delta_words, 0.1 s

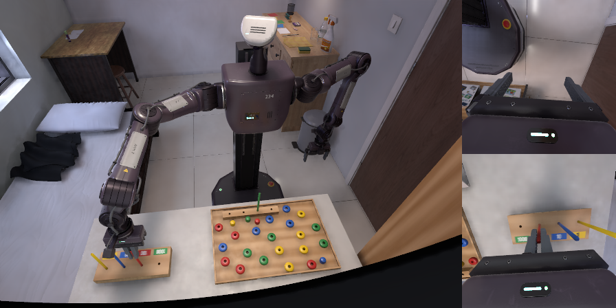R -335 805 328, 1 99 -17, -100 0 -8, 7. L 482 1053 990, 0 100 0, 99 0 12, 110. Base. Camera 1697, -1 71 70, 100 1 0

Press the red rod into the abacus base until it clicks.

R up 2 tipaway 0 close 7 L right 0 B500500500
